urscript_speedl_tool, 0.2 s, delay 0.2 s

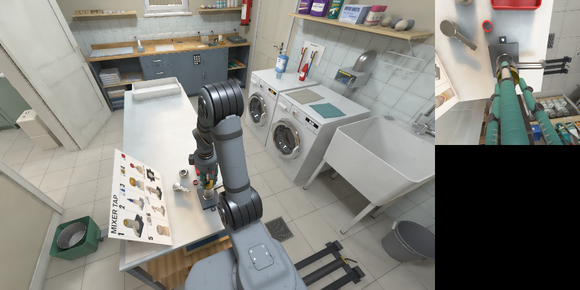R -46 695 477, 0 100 1, 52 -1 85, 48. Base. Camera 1696, 0 69 73, 100 0 0

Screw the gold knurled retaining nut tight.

speedl(in_tool([0.000, 0.000, 0.000, -0.01, -0.02, 1.99]), a=5)
rq_move(177)
set_base([0.000, 0.000, 0.00])
